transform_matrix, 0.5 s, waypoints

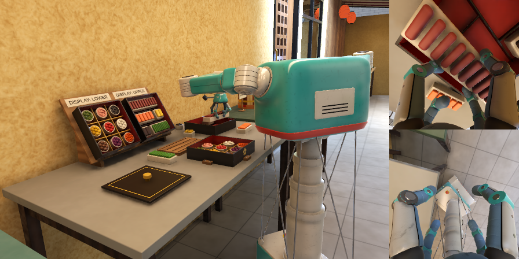R 327 -271 893, 0 -1 -100, -99 -10 0, 80, tips 0 -47 123, 47 0 123, 0 46 123, -46 0 123. L 499 175 871, -1 0 -100, 86 51 -1, 68, tips 0 62 125, 30 0 122, 0 -19 91, -29 0 123. Base. Camera -928 861 1188, 91 -34 -24, -35 -93 -4
right matrix: 0.104 -0.995 -0.001 0.327 -0.995 -0.104 -0.006 -0.271 0.005 0.001 -1.000 0.893; gripper: 0.080; thumb: 0.000 -0.047 0.123; index: 0.047 0.000 0.123; middle: 0.000 0.046 0.123; ring: -0.046 0.000 0.123
left matrix: -0.510 0.860 -0.006 0.499 0.860 0.510 -0.004 0.175 0.000 -0.008 -1.000 0.871; gripper: 0.068; thumb: 0.000 0.062 0.125; index: 0.030 0.000 0.122; middle: 0.000 -0.019 0.091; ring: -0.029 0.000 0.123
base: 0.000 0.000 0.000

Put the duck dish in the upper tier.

right matrix: 0.096 -0.995 -0.002 0.327 -0.995 -0.096 -0.009 -0.270 0.008 0.003 -1.000 0.894; gripper: 0.079
left matrix: -0.508 0.861 -0.003 0.486 0.861 0.508 -0.003 0.169 -0.001 -0.005 -1.000 0.846; gripper: 0.052; thumb: 0.000 0.047 0.127; index: 0.032 0.000 0.122; ring: -0.030 0.000 0.122
base: 0.001 0.000 -0.001
